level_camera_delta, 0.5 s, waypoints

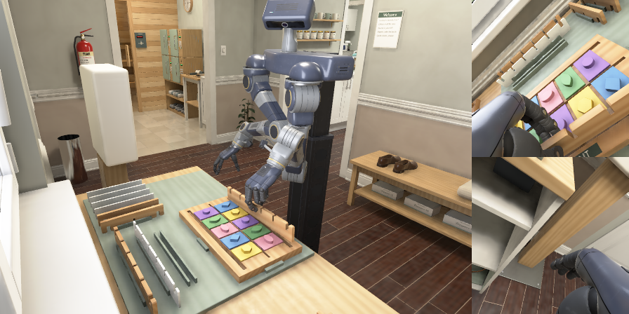R -38 662 1454, 0 100 0, -94 0 -33, 96, tips 15 -12 123, 21 106 124, 4 106 125, -13 107 122, -28 104 102. L 69 504 841, 0 100 -5, 84 3 55, 6, tips 15 -36 124, 23 -57 126, 6 -57 125, -9 -40 60, -20 -38 54. Base. Camera 1448, 0 37 93, 100 -1 0

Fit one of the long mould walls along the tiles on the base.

R499499500500500500500 L498507499500500500494t501493498i499504498m500503498r500500500l501500500 B500500500
